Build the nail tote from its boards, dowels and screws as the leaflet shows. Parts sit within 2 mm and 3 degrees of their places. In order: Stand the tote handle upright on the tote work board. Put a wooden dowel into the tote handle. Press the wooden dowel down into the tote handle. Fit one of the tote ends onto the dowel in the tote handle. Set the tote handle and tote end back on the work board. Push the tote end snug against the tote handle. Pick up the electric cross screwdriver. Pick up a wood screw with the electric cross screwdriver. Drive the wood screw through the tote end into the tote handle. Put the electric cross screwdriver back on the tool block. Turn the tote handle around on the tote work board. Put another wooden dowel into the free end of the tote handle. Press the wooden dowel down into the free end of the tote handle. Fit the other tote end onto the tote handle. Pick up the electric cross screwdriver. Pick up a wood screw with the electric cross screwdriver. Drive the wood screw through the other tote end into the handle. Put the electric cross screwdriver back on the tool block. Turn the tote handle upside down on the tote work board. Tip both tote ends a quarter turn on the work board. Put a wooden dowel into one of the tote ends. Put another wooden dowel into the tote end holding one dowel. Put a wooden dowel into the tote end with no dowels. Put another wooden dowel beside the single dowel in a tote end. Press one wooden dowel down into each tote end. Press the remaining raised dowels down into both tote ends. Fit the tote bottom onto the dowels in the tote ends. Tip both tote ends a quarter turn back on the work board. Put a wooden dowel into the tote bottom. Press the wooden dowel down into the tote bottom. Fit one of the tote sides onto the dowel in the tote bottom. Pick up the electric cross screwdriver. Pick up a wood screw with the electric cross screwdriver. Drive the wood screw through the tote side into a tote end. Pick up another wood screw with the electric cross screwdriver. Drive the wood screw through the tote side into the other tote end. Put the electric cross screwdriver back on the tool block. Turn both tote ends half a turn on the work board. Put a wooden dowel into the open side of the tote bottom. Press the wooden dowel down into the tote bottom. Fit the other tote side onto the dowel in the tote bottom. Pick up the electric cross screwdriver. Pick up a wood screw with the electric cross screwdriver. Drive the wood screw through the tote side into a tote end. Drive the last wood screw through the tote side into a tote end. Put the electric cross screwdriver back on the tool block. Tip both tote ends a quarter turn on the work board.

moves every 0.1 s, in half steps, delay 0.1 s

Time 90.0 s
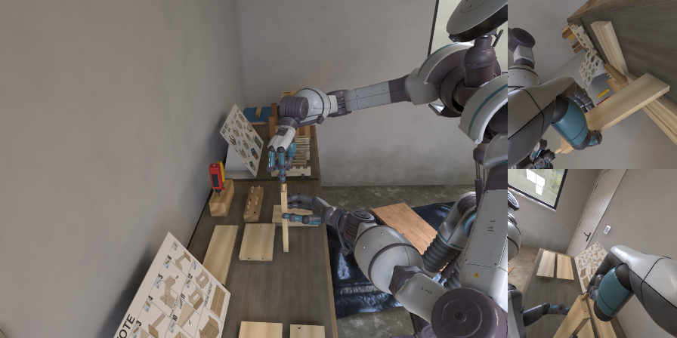C529 R512636481490594467446467422000t530554600i526560654m508555593e586626614 L515672483401497511489496401048t520478653i528409655m505409654e589640343

R497500500
hold
hold
hold
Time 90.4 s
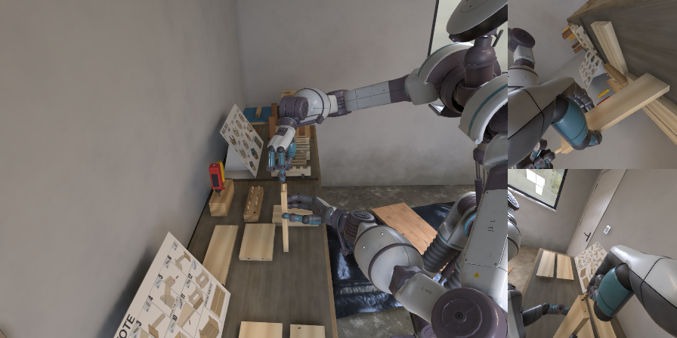C529 R511636481490594467446467422000t530554600i526560654m508555593e586626614 L515672483401497511489496401048t520478653i528409655m505409654e589640343

hold
hold
hold
R498504499
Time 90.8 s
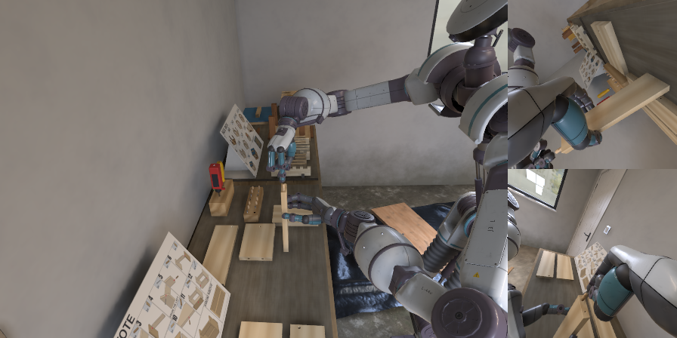C529 R511636481490594467446467422000t530554600i526560654m508555593e586626614 L515672483401497511489496401048t520478653i528409655m505409654e589640343

R498506499
R500506500
R499504502
R499506502
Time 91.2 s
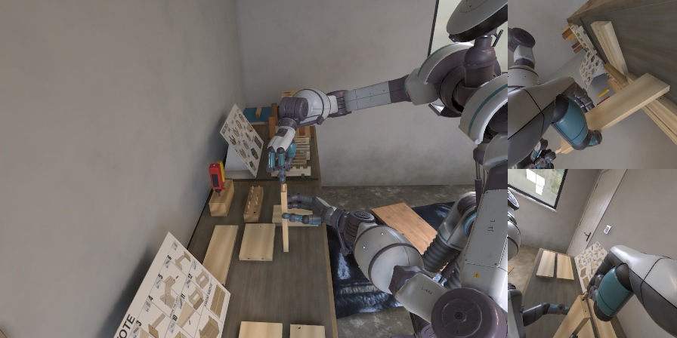C529 R511637481490594467446467422000t530554600i526560654m508555593e586626614 L515672483401497511489496401048t520478653i528409655m505409654e589640343

hold
R498506499
R498504499
R498506499
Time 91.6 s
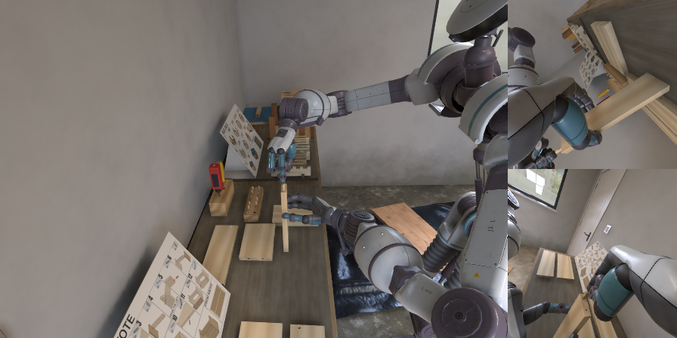C529 R511638481490594467446467422000t530554600i526560654m508555593e587627614 L515672483401497511489496401048t520478653i528409655m505409654e589640343

hold
hold
hold
hold
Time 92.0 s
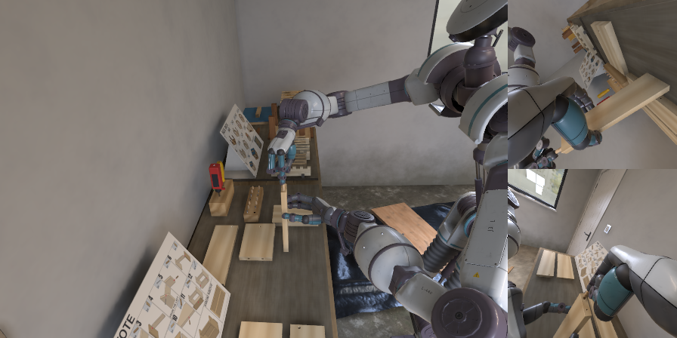C529 R511638481490594467446467422000t530554600i526560654m508555593e587627614 L515672483401497511489496401048t520478653i528409655m505409654e589640343

hold
hold
hold
hold
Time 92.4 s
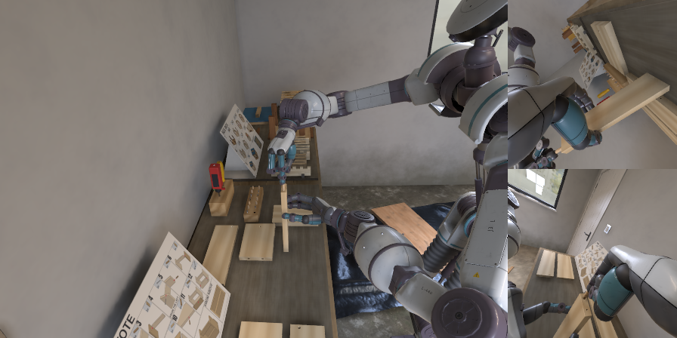C529 R511638481490594467446467422000t530554600i526560654m508555593e587627614 L515672483401497511489496401048t520478653i528409655m505409654e589640343

hold
hold
hold
hold
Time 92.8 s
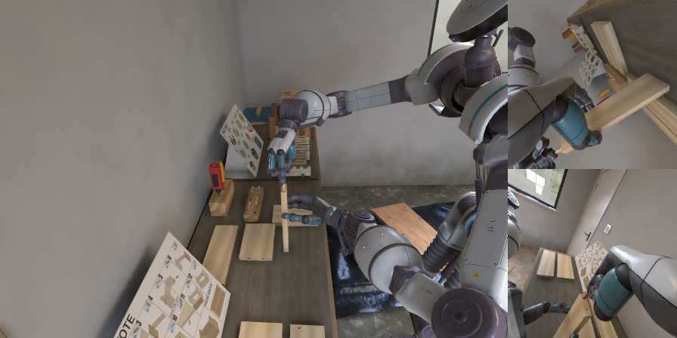C529 R511638481490594467446467422000t530554600i526560654m508555593e587627614 L515672483401497511489496401048t520478653i528409655m505409654e589640343

hold
hold
hold
hold
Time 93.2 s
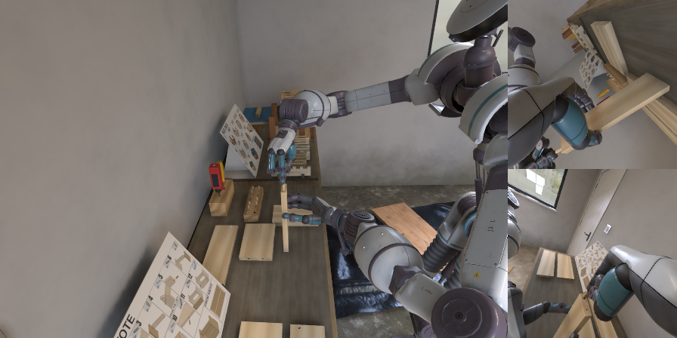C529 R511638481490594467446467422000t530554600i526560654m508555593e587627614 L515672483401497511489496401048t520478653i528409655m505409654e589640343

hold
hold
hold
hold
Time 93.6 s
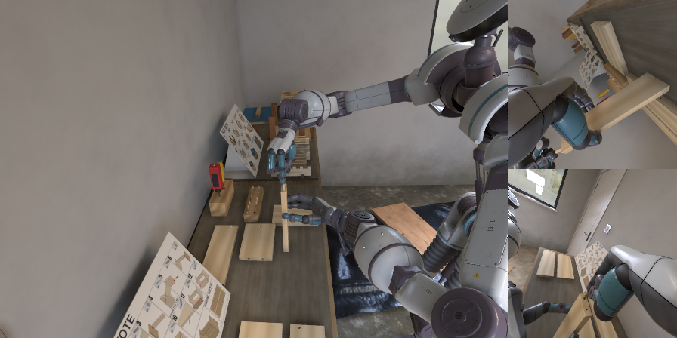C529 R511638481490594467446467422000t530554600i526560654m508555593e587627614 L515672483401497511489496401048t520478653i528409655m505409654e589640343

hold
hold
hold
hold
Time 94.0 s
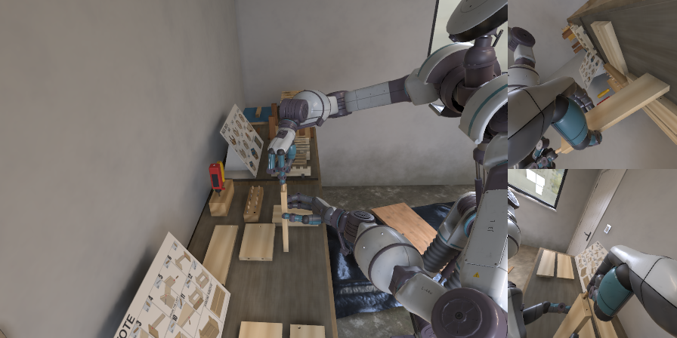C529 R511638481490594467446467422000t530554600i526560654m508555593e587627614 L515672483401497511489496401048t520478653i528409655m505409654e589640343

hold
hold
hold
hold
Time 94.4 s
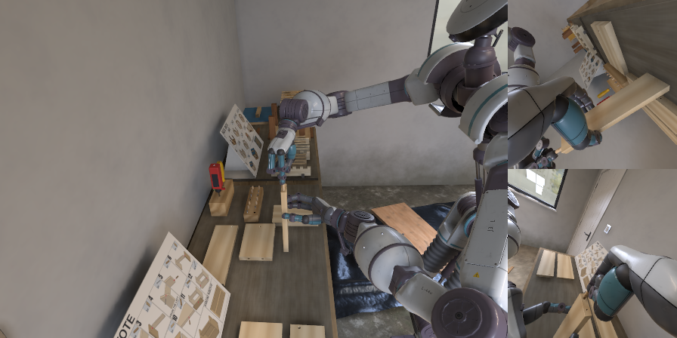C529 R511638481490594467446467422000t530554600i526560654m508555593e587627614 L515672483401497511489496401048t520478653i528409655m505409654e589640343

hold
hold
hold
hold
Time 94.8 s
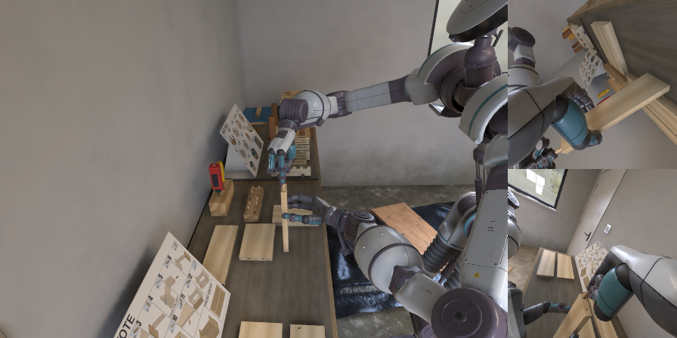C529 R511638481490594467446467422000t530554600i526560654m508555593e587627614 L515672483401497511489496401048t520478653i528409655m505409654e589640343

hold
hold
hold
hold
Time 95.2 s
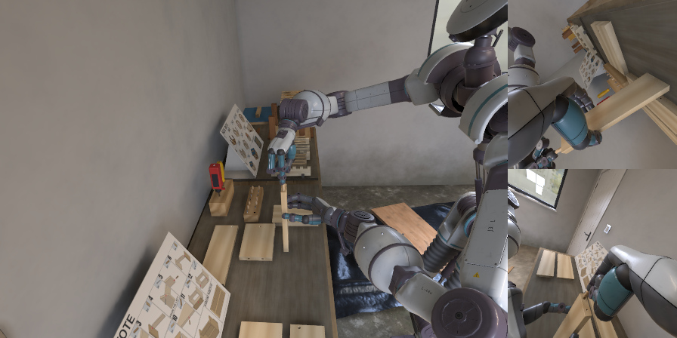C529 R511638481490594467446467422000t530554600i526560654m508555593e587627614 L515672483401497511489496401048t520478653i528409655m505409654e589640343

hold
hold
hold
hold
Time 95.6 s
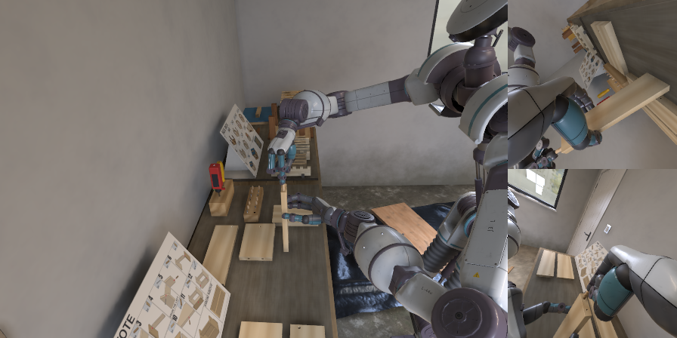C529 R511638481490594467446467422000t530554600i526560654m508555593e587627614 L515672483401497511489496401048t520478653i528409655m505409654e589640343

hold
hold
hold
hold
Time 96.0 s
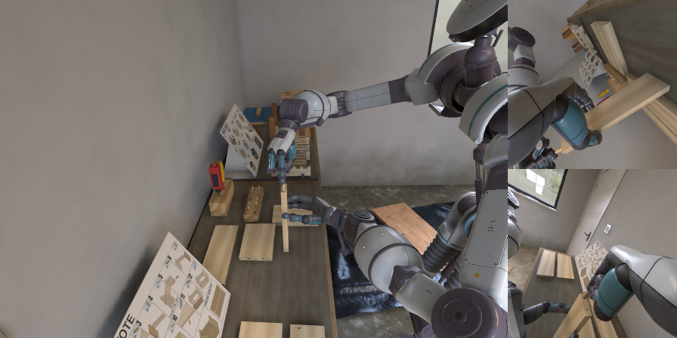C529 R511638481490594467446467422000t530554600i526560654m508555593e587627614 L515672483401497511489496401048t520478653i528409655m505409654e589640343

hold
hold
hold
hold
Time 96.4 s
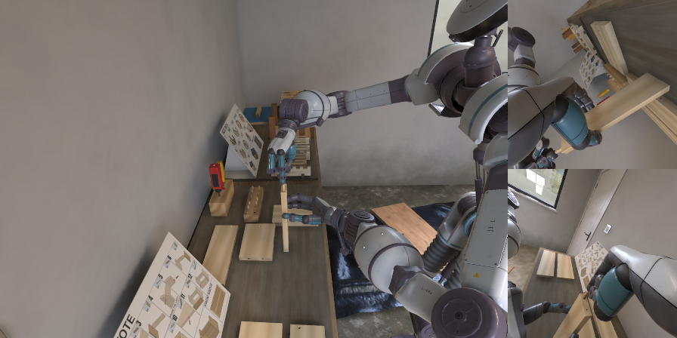C529 R511638481490594467446467422000t530554600i526560654m508555593e587627614 L515672483401497511489496401048t520478653i528409655m505409654e589640343

hold
hold
hold
hold
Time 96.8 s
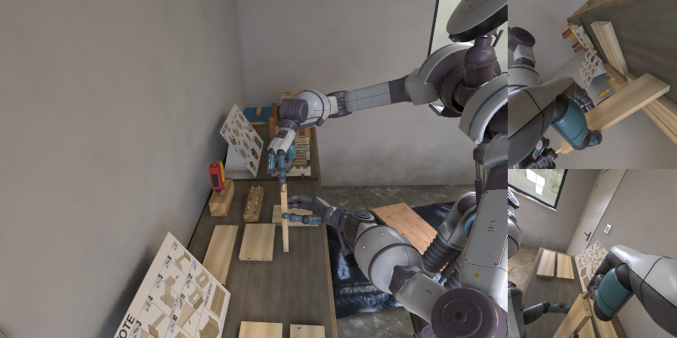C529 R511638481490594467446467422000t530554600i526560654m508555593e587627614 L515672483401497511489496401048t520478653i528409655m505409654e589640343

hold
hold
hold
hold
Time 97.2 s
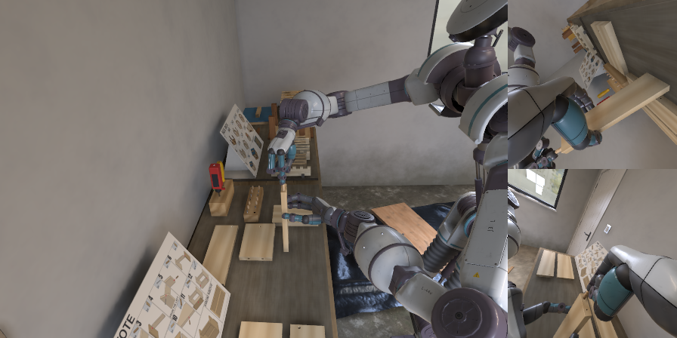C529 R511638481490594467446467422000t530554600i526560654m508555593e587627614 L515672483401497511489496401048t520478653i528409655m505409654e589640343

hold
hold
hold
hold
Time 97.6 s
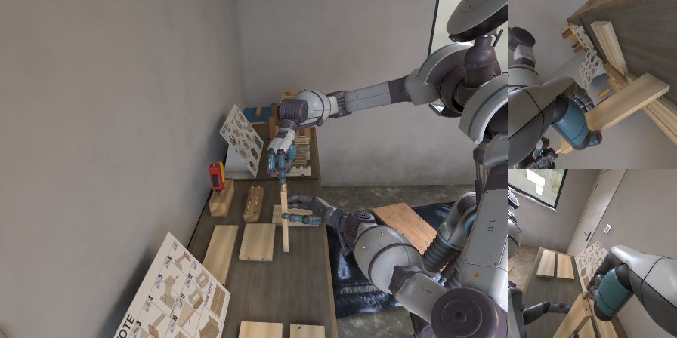C529 R511638481490594467446467422000t530554600i526560654m508555593e587627614 L515672483401497511489496401048t520478653i528409655m505409654e589640343

hold
Lt506458487i501528492
hold
hold
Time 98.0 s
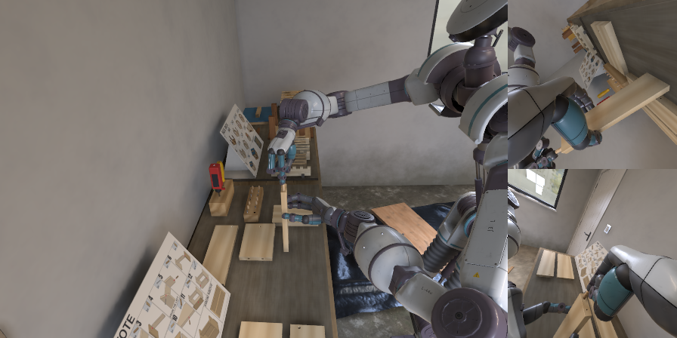C529 R511638481490594467446467422000t530554600i526560654m508555593e587627614 L515672483401497511489496401048t520478653i528409655m505409654e589640343

hold
hold
R499500502
R500500503
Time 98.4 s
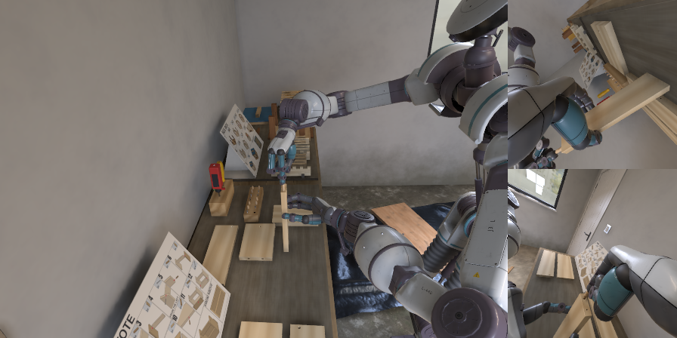C529 R511638481490594467446467422000t530554600i526560654m508555593e587627614 L515672483401497511489496401048t520478653i529409655m505409654e589640343

R502500504
R502502504
hold
hold
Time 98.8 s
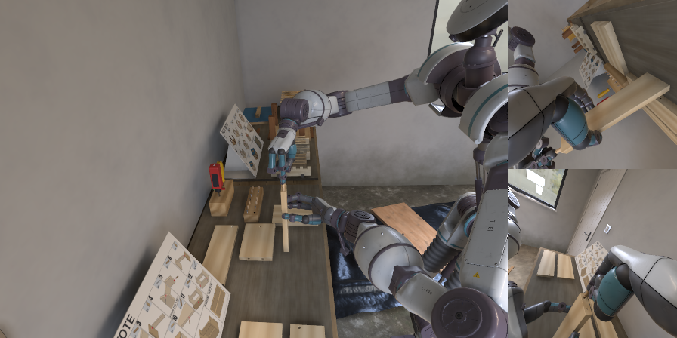C529 R512638482490594467446467422000t530554600i526560654m508555593e587627614 L515672483401497511489496401048t520478653i529409655m505409654e589640343

hold
hold
hold
R497502500
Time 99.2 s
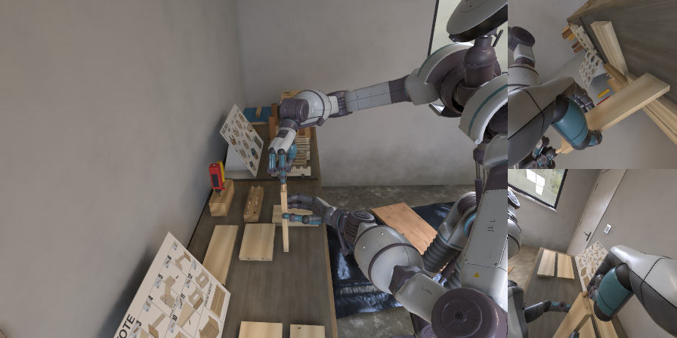C529 R512638482490594467446467422000t530554600i526560654m508555593e587627614 L515672483401497511489496401048t520478653i529409655m505409654e589640343

R497504500
R498506499
R500508500
R500508500
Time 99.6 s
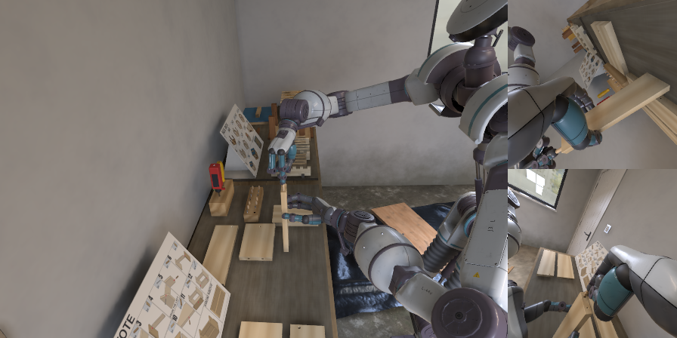C529 R512639482490594467446467422000t530554600i526560654m508555593e587627614 L515672483401497511489496401048t520478653i529409655m505409654e589640343

hold
hold
hold
hold
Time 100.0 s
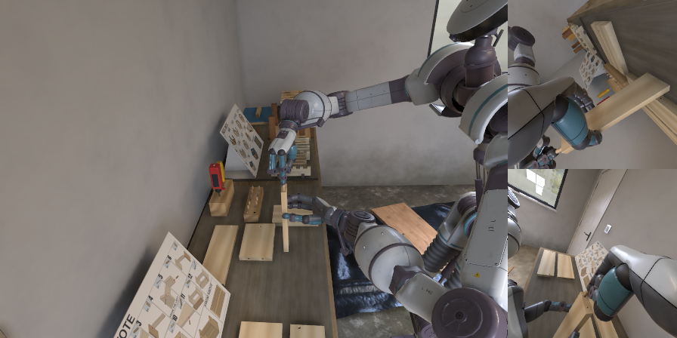C529 R512639482490594467446467422000t530554600i526560654m508555593e588627614 L515672483401497511489496401048t520478653i529409655m505409654e589640343

hold
hold
hold
hold
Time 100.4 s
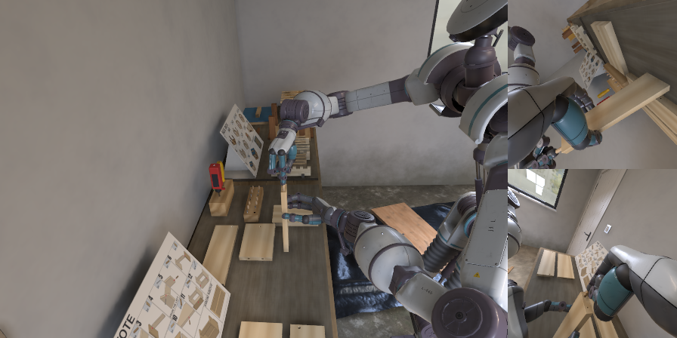C529 R512639482490594467446467422000t530554600i526560654m508555593e588627614 L515672483401497511489496401048t520478653i529409655m505409654e589640343

hold
hold
hold
R497502500
R500502500
